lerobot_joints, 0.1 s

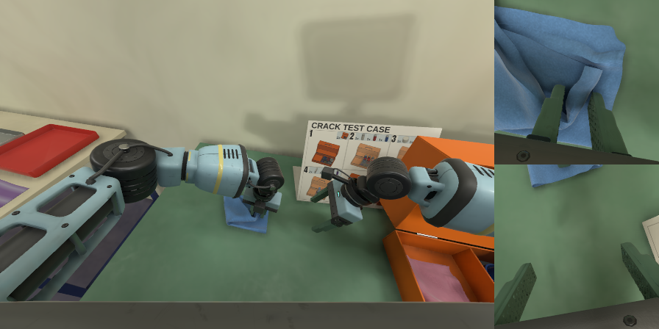R joints 93 65 -89 124 87 -59 -20, 403 -207 100, 11 42 -90, 97 -23 1, 90. L joints 101 1 -107 80 -96 78 -115, 449 -37 20, 3 9 -100, -28 -95 -10, 26. Torso joints 475. Base. Head 0 44. Camera 148 0 549, 72 0 -70, 0 -100 0
{"right_j1.pos": 93.4, "right_j2.pos": 65.2, "right_j3.pos": -88.8, "right_j4.pos": 123.9, "right_j5.pos": 86.9, "right_j6.pos": -59.2, "right_j7.pos": -20.1, "right_grip.pos": 82, "left_j1.pos": 101.0, "left_j2.pos": 0.8, "left_j3.pos": -106.7, "left_j4.pos": 80.3, "left_j5.pos": -95.9, "left_j6.pos": 77.6, "left_j7.pos": -115.0, "left_grip.pos": 24, "t1.pos": 475.0, "forward.pos": 0.0, "left.pos": 0.0, "turn_left.pos": 0.0, "pan.pos": 0.1, "tilt.pos": 44.0}

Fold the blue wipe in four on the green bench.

{"right_j1.pos": 93.4, "right_j2.pos": 65.2, "right_j3.pos": -88.8, "right_j4.pos": 123.9, "right_j5.pos": 86.9, "right_j6.pos": -59.2, "right_j7.pos": -20.1, "right_grip.pos": 82, "left_j1.pos": 100.0, "left_j2.pos": 2.2, "left_j3.pos": -105.2, "left_j4.pos": 81.2, "left_j5.pos": -95.8, "left_j6.pos": 74.9, "left_j7.pos": -115.6, "left_grip.pos": 24, "t1.pos": 475.0, "forward.pos": 0.0, "left.pos": 0.0, "turn_left.pos": 0.0, "pan.pos": 0.1, "tilt.pos": 44.1}
